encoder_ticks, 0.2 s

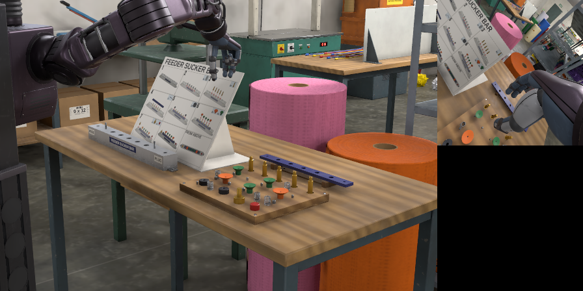R joints 46 120 -37 122 102 -54 20, 343 -409 293, 0 1 -100, 100 -8 0, 47, tips 13 9 105, 20 67 106, 5 70 105, -8 34 56, -18 33 50. Torso joints 637. Base. Camera -1039 -1154 550, 85 46 -27, 48 -88 0
2570,3417,1625,3435,3212,1433,2276,47,13,9,105,20,67,106,5,70,105,-8,34,56,-18,33,50,637,0,0,2048

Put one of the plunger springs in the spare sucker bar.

2579,3462,1484,3522,3073,1543,2416,27,13,20,105,20,59,106,5,58,105,-9,34,56,-18,33,50,637,0,0,2048
